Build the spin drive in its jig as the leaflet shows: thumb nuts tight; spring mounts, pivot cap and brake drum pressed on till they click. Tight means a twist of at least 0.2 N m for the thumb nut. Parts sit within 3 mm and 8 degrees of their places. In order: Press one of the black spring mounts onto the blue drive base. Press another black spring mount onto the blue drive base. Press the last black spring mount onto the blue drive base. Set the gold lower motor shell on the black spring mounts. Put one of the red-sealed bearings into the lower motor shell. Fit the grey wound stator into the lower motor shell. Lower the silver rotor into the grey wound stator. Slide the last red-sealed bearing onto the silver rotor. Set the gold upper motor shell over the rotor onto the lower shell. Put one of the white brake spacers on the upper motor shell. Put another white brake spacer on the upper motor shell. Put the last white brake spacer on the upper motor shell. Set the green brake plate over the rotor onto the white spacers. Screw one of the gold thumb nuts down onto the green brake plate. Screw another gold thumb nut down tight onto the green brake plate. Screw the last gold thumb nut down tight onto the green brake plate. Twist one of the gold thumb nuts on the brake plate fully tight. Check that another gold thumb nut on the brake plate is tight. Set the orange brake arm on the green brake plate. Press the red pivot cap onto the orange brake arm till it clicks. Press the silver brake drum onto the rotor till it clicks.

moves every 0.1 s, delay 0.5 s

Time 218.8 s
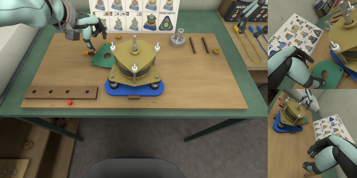C560 R577553324500600500419500559021t513522604i520556605m505556605e628518246 L472575337510599504451508413032t513491605i513430606m505463562e390527280 E500546

hold
hold
hold
hold
L499499499
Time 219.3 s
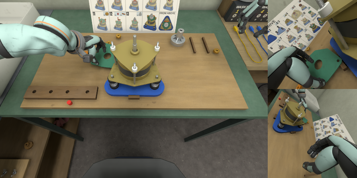C560 R577553324500600500419500559021t513522604i520556605m505556605e628518246 L470592339512599507465511407032t513491605i513430606m505463562e390537281 E500546

L500499500
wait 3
L500504499
L500510499
L500513500
L501513500
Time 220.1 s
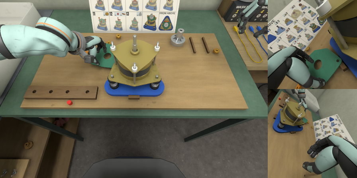C560 R577553324500600500419500559021t513522604i520556605m505556605e628518246 L470592339512599507465511407032t513491605i513430606m505463562e390538282 E500546

L501512500e504506504
L501509500
L501504499
L500501499
hold
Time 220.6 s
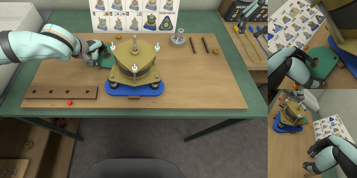C560 R577553324500600500419500559021t513522604i520556605m505556605e628518246 L470597339512599507465511407032t513491605i513430606m505463562e390541282 E500546

Lt500497500i500501500
Lt500495500i500503500
Lt500494500
Li500504500
Lt500496500i500505500
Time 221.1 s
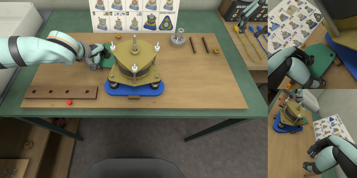C560 R577553324500600500419500559021t513522604i520556605m505556605e628518246 L471601339512599507465511407032t513491605i513430606m505463562e391543283 E500546

Lt500501500i500505500
Li500506500
Lt500499499i500502499
Lt501488498i501511498m500500499
Lt501478495i502520494m500500497
Lt502472492i504527491
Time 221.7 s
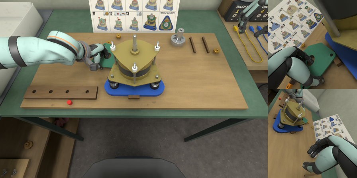C560 R577553324500600500419500559021t513522604i520556605m505556605e628518246 L471601339512599507465511407025t513486605i513435606m505463562e391543283 E500546

Lm500500497
Lt502473492i504527491m500500497
hold
Lm500500497
hold
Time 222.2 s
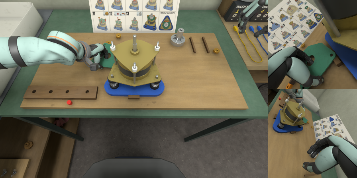C561 R577553324500600500419500559021t513522604i520556605m505556605e628518246 L471601339512599507465511407022t513485604i512439605m506463560e391543283 E500546

Lt505473492m500500498
Li498527490m500500498
hold
Lt507473492m500499498
hold
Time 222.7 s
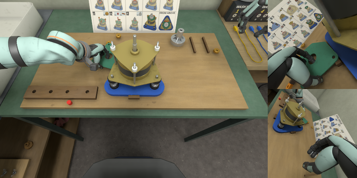C561 R577553324500600500419500559021t513522604i520556605m505556605e628518246 L471601339512599507465511407020t511484604i518439606m506463556e391543283 E500546

hold
hold
L499493498t501472492i504526492
L498488498
L495485497
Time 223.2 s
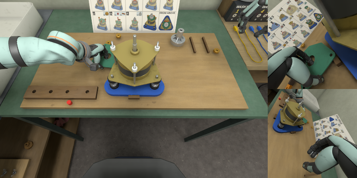C561 R577553324500600500419500559021t513522604i520556605m505556605e628518246 L471601339512599507465511407021t515485604i512439605m506463553e391543283 E500546

L493483496t499473492i504527491
L493485496
L493488496
hold
hold
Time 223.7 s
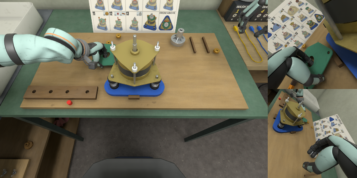C561 R577553323500600500419500559021t513522604i520556605m505556605e628518246 L470598339512599507465511407021t517484605i512439605m506462553e391541283 E500546

hold
Rt500499501i500502501 Lt499474492i505528490
Rt500492502i500510502m499493495
Rt500483502i498518502m499484481
Rt500473499i496524499m500483468
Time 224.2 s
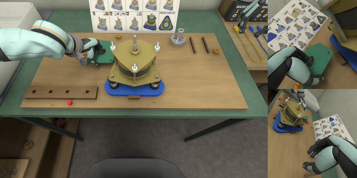C561 R577553324500600500419500559021t513522604i520556605m505556605e628518246 L467593338512599507465511407021t515484604i511438605m506462553e388538280 E500546

Rt500477498i495520497m500489467
Ri495514497m501496476
Rt500491498m501498490
Ri498504499m500499495
Ri499502499
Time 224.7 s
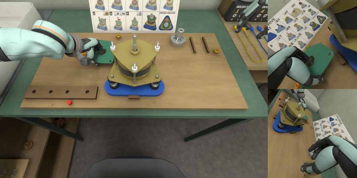C561 R577553324500600500419500559033t513512606i519570608m505544593e628518246 L467593338512599507465511407021t514484604i512438605m506462553e388538280 E500546

Rm500500498 L499497499501499500500t500474492
hold
hold
hold
hold
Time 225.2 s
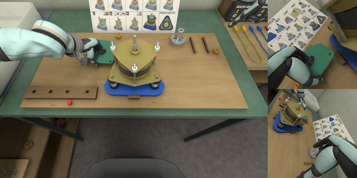C561 R577553324500600500419500559059t512491603i513588604m505537564e628518246 L467593338512599507465511407021t513484604i512438605m506462553e388538280 E500546

L497493498
L493487497
L489480496
L487474495
L485468494498499498500
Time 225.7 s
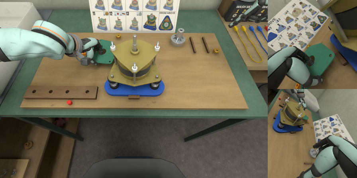C561 R577553324500600500419500559059t512490603i513586605m505537562e628518246 L467593338511599507465511407021t512484604i512438605m506462553e388538280 E500546

L485463494494498496500
L488463495489496494500
L490466497486495491500
L493468497484494489500
L495468497484493489500
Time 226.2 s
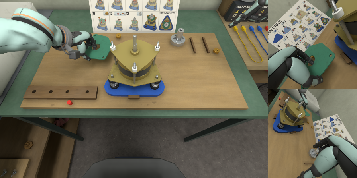C561 R577553323500600500419500559059t512490603i513587605m505537562e628518246 L462584336512599507466511407021t511484604i512439605m506462553e385533275 E500546

L497468497484493489500
L499469496484494489500
L501470496484494489500
L503470497484494489500
L505471497484494489500
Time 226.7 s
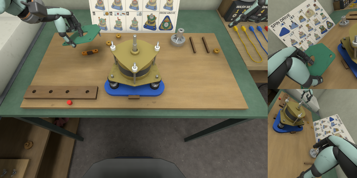C561 R577553324500600500419500559059t512490603i513587605m505537562e628518246 L457566334527595485475492404021t511484604i512439605m506462553e382524269 E500546

L507473497484493489500e509492508
L509474496484493489500
L511475496484494489500t504473492
L513476496485494489500
L514478497485494490500
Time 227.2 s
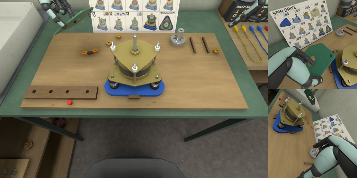C561 R577553324500600500419500559059t512490603i513587604m505537562e628518246 L458550332549579463482467407021t511484604i512439605m506462553e384520270 E500546

L514482497486495491500e507506511
L512485497489495492500e505514513
L509489497492496494500e503516512
L506492498495498496500e504513508
L503495498497499498500e503506505
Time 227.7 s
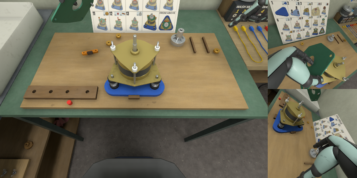C561 R577553324500600500419500559060t512490603i513588604m505537562e628518246 L465536330568553449484443419021t512484604i512439605m506462553e388517273 E500546

Le501503502
hold
hold
L499498499
hold
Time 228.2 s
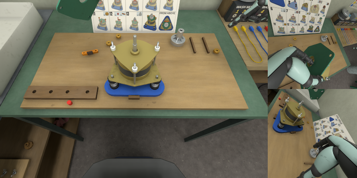C561 R577553324500600500419500559060t512490603i513588604m505537562e628518246 L471530329576536446482432429021t512484604i512439605m506462553e390522278 E500546

hold
hold
hold
hold
hold
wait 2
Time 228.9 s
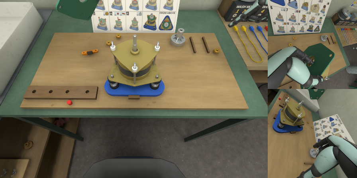C561 R577553323500600500419500559060t512490603i513588604m505537562e628518246 L471530329577535446482431429021t512484604i512439605m506462553e390522278 E500546

hold
hold
hold
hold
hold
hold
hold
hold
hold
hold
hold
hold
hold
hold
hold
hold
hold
Lt502473492
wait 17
Rt500509501i500495501 L502496498499499498500e503505505
Rt500514501i500490501 L505494498496498496500e504510508
Rt500515501i500488501 L509492498493498495500e506513510
Rt500511500i500491499 L512490498491497493500t501474492e507514511
Rt500505500i500493499 L517488497488495492500e508514511
R500497499t500503500i500497500 L521488496486495491500e510516513
R500491498499502502500t500504500i500498500 L523488495486495490500e509515511
R499484498498505504500t500508500i500494500m500500498 L525490496485494489500e510515511
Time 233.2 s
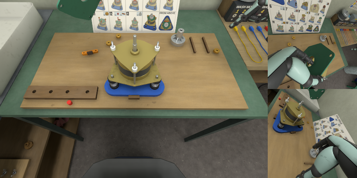C560 R577553324500600500419500559050t513497604i513582606m505537562e628518246 L472529329578532446481430431021t512484604i512439605m506462553e391524279 E500546

R498473499496508507500t500501500i500498500m500501500 L526490496485493489500e512518512
R496465498494511511500t500498500i500501500m500500501 L526492496485493490500e514523513
R492462497493513513500i500502500m500500501 L527494496485494489500e515526513
R488460496493514513500 L528494497485494489500e516528512
R485461495492515514500 L527496497485494489500e517526511
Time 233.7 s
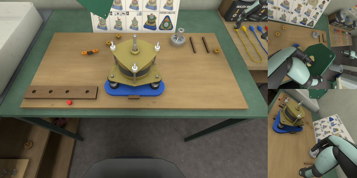C561 R577551323499600499420500560034t513508605i513572605m505537562e628518246 L482523328586507449475419447021t511484604i512438605m506462553e395531285 E500546

R481463493492516515500 L527497496485494489500e514521508
R477466492492517516500 L528498495485494490500
R474469491491519517500 L528500495484494490500
R471475491490520518500 L527501496485494490500
R469481491490520519500 L526503497486494490500
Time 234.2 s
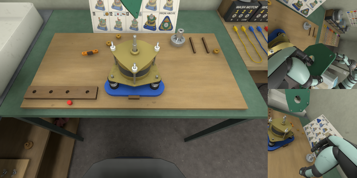C560 R573534323478597491435493576032t513509605i513570605m505537563e627515246 L498519327589476462463412469021t511484604i512438605m506462553e402543291 E500546

R471490492490519519500 L523503497488495491500
R474498493491518518500 L520503497490496493500t504474492i504527490e509503503
R481502495493514514500 L516503497493497496500
R488503497495509509500 L512501497496498498500
R494502498498505504500 L506500498
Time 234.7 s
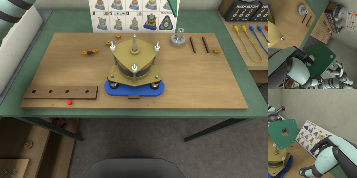C561 R559516319446583488468492594033t513508605i513570605m505537562e627513245 L514518326585451483449415490021t511484604i512438605m506462553e408551294 E500546

L501499499
R498498499500500500500
hold
R499498498
L499498498500500499500
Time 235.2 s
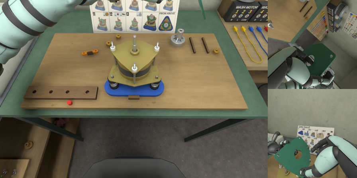C560 R547515317423563497497502600033t513508605i513570605m505537562e628513243 L524520326580440498440420501021t512484604i512439605m506462553e413553297 E500546

R500499498
R500499498
hold
hold
R494502498501501501500
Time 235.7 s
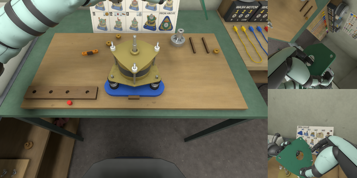C560 R546515317422563497499503600033t513508605i513570605m505537562e628513242 L525520326580440499440420501021t512484604i512439605m506462553e413553297 E500546

R489506498502502501500
R484511497503502501500
R480514497504502502500
R481513497504502502500
R484510497503502501500
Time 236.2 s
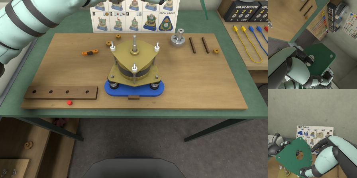C560 R546516317422562498499502600033t513508605i513570605m505537562e628514242 L524520326580440499440420501021t512484604i512439605m506462553e413553297 E500546

R486508498
R488507499
R489506499
R490505499
R494502498
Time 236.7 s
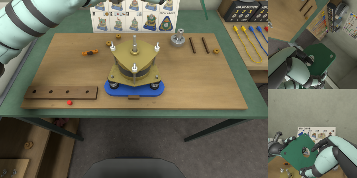C560 R538523316420560504503496600033t513508605i513570605m505537562e628514244 L524520326580439499439420501021t512484604i512439605m506462553e413553296 E500546

hold
hold
R499498499
hold
R499499500
